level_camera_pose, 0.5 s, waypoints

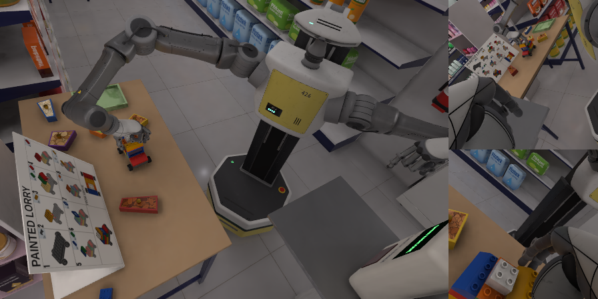R -232 757 597, 0 100 1, 81 0 59, 68, tips 12 9 134, 26 93 136, 7 93 135, -11 46 61. L 622 489 396, 1 100 0, 100 -1 -9, 55, tips 11 -2 134, 16 -100 136, 7 -47 80, -11 -44 71. Base. Camera 867, 13 77 62, 99 -16 0
R442689399500600501581500559068t500500500i500500500m500500500r500500500 L655622349501600500600499491055t500500500i500500500m500500500r500500500 B500500500

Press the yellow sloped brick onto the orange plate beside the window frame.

R442688399499600501581500559082t499493499i500507500m500507500r500497510 Lt500499500r500500499
